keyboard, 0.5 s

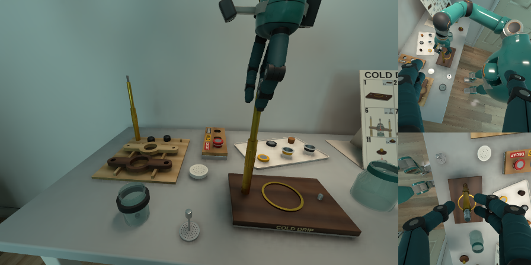R 99 56 270, -9 100 2, 14 -1 99, 30, tips 0 -24 145, 12 23 147, -12 23 147. L -125 -329 164, 69 72 -6, 9 -17 -98, 126, tips 0 75 145, 12 -74 147, -12 -74 147. Base. Head -9 24. Camera 1053, 0 41 91, 100 0 0

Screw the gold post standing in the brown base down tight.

R> a1 r2 l4
